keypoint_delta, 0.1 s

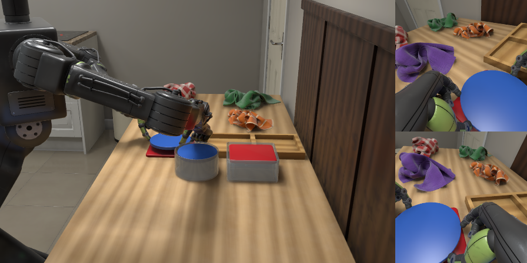R -37 547 1291, -41 87 27, 55 -1 84, 33, tips 15 13 124, 15 80 125, 6 43 75, -10 40 67, -21 39 60. L -157 549 1368, 41 88 -25, -53 1 -85, 30, tips 11 -17 124, 13 -80 125, 6 -44 71, -10 -40 63, -21 -39 57. Base. Camera 591, 0 37 93, 100 0 0

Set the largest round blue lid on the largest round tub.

R502484497494489522477489498t509504500i503498500m500500500r500500500l500500500 L496483501523489501508488477t504499500i502505500m500500497r500499498l500499498 B500500500
